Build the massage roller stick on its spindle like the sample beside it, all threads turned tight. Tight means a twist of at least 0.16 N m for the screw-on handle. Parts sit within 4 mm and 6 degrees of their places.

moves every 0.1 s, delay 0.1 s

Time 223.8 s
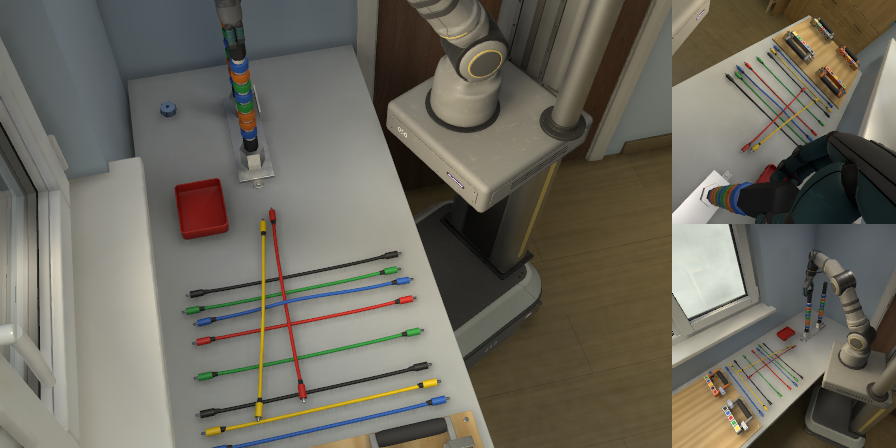C555 R455737521498594534505534406025t512520604i520557605m505558605e525688509

R496500501501569500500
R496500502501569500500
R496500503501569500500
R497500504501569500500
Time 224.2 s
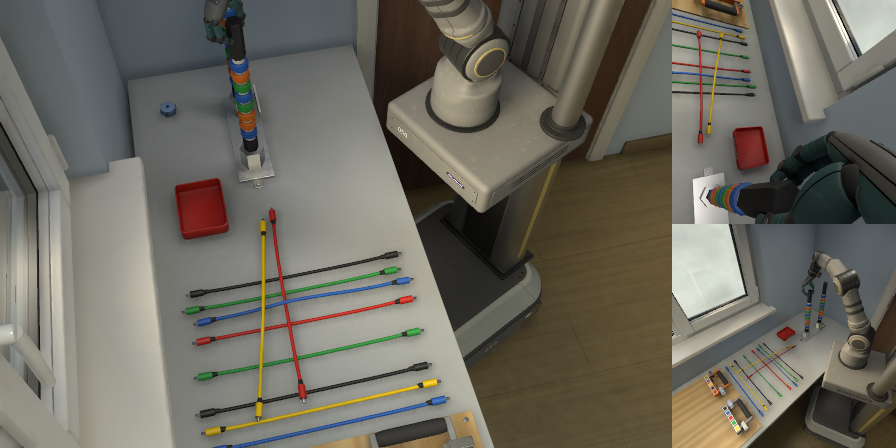C555 R454737521526594523430534437025t512520604i520557605m505558605e532685506

R498500504500568500500e513497482
R499500505500568500500e508501478
R500500505501569499500e503506474
R501500504501569499500e497511471
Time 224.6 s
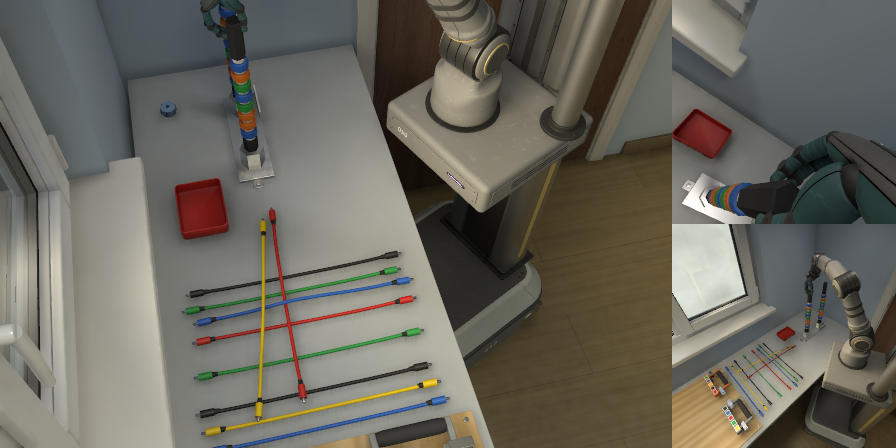C555 R454737522534594498406534504025t512520604i520557605m505558605e537683500

R502500503500569499500e492516469
R503500502500569500500
R504500502500569500500
R504500501500569499500
